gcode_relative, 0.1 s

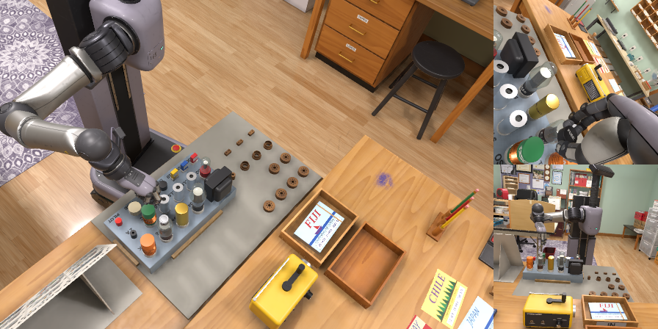R 373 -426 214, 1 -1 -100, 99 13 1, 15, tips 13 25 104, 21 52 106, 5 53 105, -8 36 47. Base. Camera 723 -790 1089, -17 54 -82, 89 44 11

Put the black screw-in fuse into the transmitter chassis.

G91 G1 X-5.2 Y-12.0 Z-21.2 A0.0 B-0.1 C0.4 S0.6
